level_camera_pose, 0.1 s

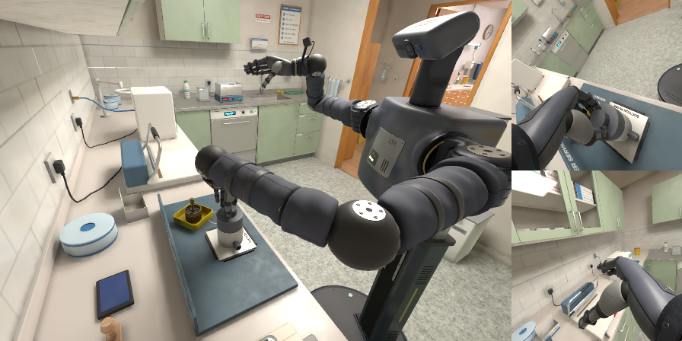R 3 86 926, -79 51 -33, -57 -42 71, 96, tips 15 -12 123, 21 106 124, 4 106 125, -13 107 122, -28 104 102. L -58 411 550, -1 100 0, -12 0 -99, 31, tips 16 -24 124, 21 -70 126, 4 -70 126, -12 -63 122, -27 -64 109. Camera 550, 2 46 89, 100 -4 0
R501521482421551467443458571096t500500500i500500500m500500500r500500500l500500500 L486603388499600500488500401031t500500500i500500500m500500500r500500500l500500500

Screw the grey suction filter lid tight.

R501522482421551467443457571096 L485603387500600500444500417017t501474492i500518495m501511496
